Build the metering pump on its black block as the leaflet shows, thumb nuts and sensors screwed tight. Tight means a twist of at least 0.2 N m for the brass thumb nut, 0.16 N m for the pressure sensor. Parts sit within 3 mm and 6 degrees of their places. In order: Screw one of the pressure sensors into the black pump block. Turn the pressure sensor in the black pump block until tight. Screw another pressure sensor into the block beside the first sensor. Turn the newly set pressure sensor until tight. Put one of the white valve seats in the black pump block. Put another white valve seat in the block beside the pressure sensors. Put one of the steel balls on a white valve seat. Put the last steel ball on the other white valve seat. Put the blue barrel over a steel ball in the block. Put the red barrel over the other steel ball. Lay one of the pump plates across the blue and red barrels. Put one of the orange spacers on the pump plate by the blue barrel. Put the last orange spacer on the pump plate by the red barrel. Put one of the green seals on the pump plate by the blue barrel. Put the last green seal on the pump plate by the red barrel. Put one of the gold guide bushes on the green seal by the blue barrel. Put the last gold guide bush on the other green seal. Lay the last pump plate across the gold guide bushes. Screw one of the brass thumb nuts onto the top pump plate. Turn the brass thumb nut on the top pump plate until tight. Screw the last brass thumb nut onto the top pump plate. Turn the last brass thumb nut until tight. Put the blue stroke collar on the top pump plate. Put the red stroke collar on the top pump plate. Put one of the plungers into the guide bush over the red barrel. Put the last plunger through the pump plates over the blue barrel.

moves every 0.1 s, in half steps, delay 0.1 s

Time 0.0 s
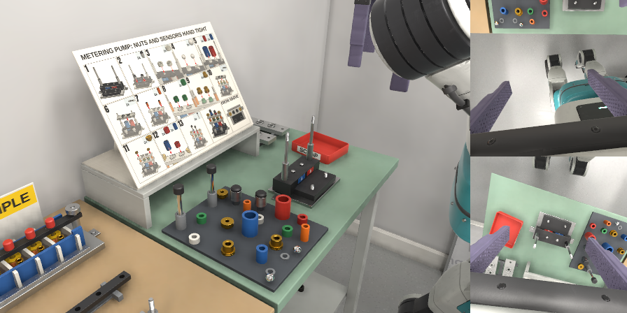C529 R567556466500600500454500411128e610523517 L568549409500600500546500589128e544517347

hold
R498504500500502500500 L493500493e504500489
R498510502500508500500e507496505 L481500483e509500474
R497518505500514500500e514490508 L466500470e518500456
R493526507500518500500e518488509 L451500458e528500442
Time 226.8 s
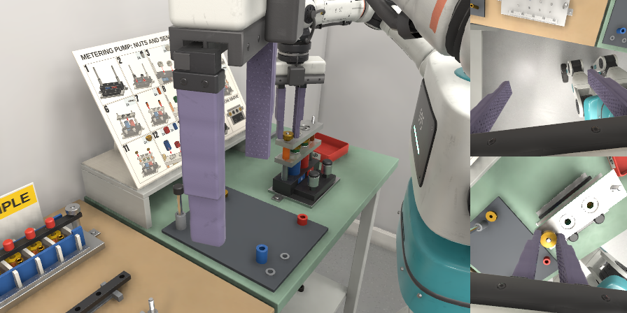C529 R529599459500600500600500491026e587536507 L500549325500600500530500595128e538517270

R500500500500560500512
R500500500500522500500
R500500500500504500500
hold
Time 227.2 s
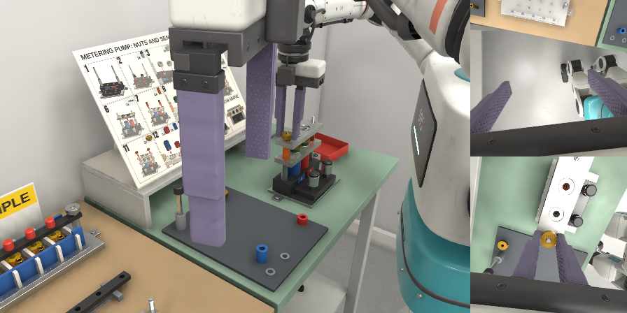C529 R529599459500600500589500454037e588534507 L500549325500600500530500595128e538517270

hold
R500500500500492500500
R500500500500454500500
R500500500500414500500
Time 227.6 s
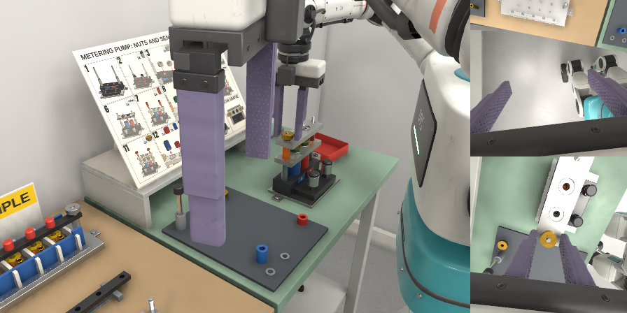C529 R529599459500600500592500461038e588535507 L500549325500600500530500595128e538517270

R500500500500398500500
R500500500500394500500
R500500500500394500500e498508502
R500500500500394500500
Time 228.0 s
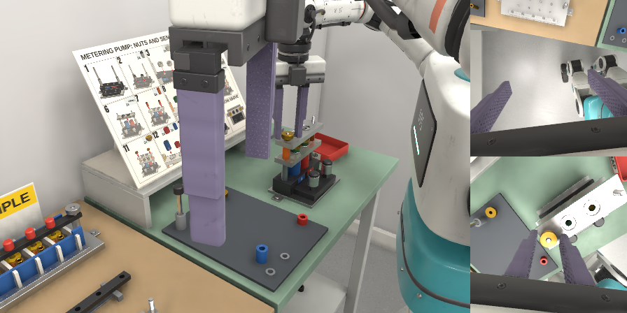C529 R529599459500600500593500538038e587538508 L500549325500600500530500595128e538517270

R500500500500394500500
R500500500500394500500
R500500500500394500500e498508502
R500500500500394500500
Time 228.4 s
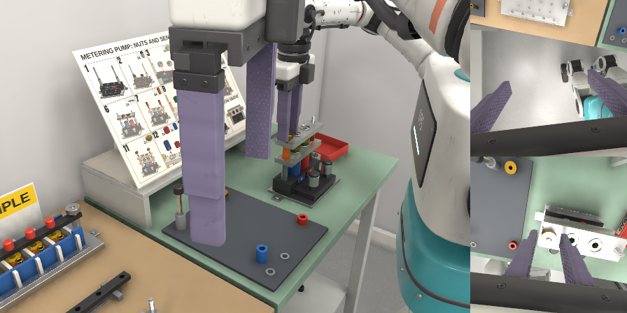C529 R529599459500600500536500593038e586540508 L500549325500600500530500595128e538517270

R500500500500394500500
R500502500500394500500e498508502
R500500500500394500500
R500500500500394500500
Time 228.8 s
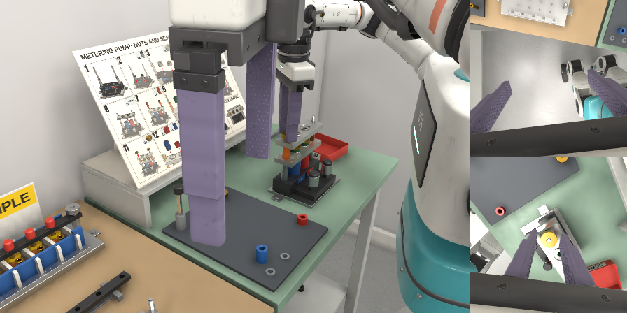C529 R529599459500600500456500590038e585542508 L500549325500600500530500595128e538517270

R500500500500394500500
R500500500500394500500e498508502
R500500500500394500500
R500500500500394500500
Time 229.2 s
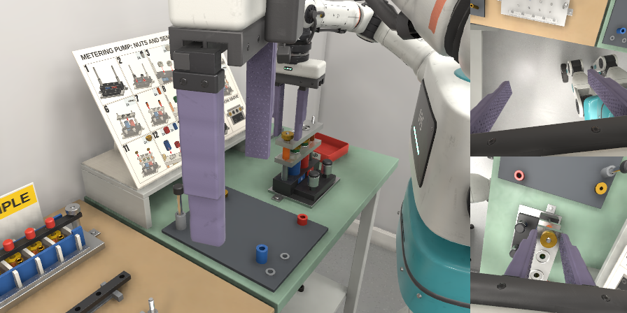C529 R529599459500600500404499529038e584545509 L500549325500600500530500595128e538517270

R500500500500394498500e498508502
R500500500500396498500
R500500500500396500500
R500502500500394500500
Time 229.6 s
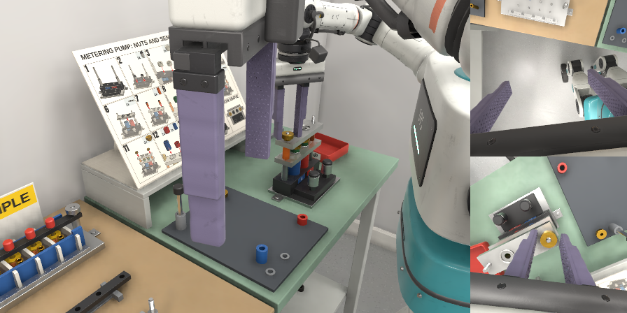C529 R529599459500600500413500451038e584547509 L500549325500600500530500595128e538517270

R500500500500394500500e498506500
R500500500500394500500
R500500500500394500500
R500500500500394500500e498506500
